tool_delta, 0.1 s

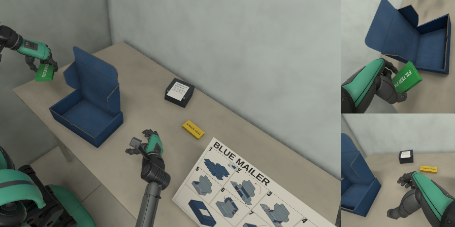R -39 643 390, -60 67 43, 58 0 82, 80, tips 15 -1 124, 21 94 125, 4 94 125, -13 95 122, -28 94 107. L -435 580 663, -7 98 20, -97 -2 -25, 36, tips 14 -10 124, 15 -77 125, 6 -45 62, -10 -43 56, -22 -42 51. Base. Camera 775, 10 76 64, 99 -13 0

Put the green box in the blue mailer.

R500500500500500500499t500500500i500500500m499499500r500500500l500502500 L531475456510500515485t501487499i501512498m500500500r500500500l500500500 B500500500
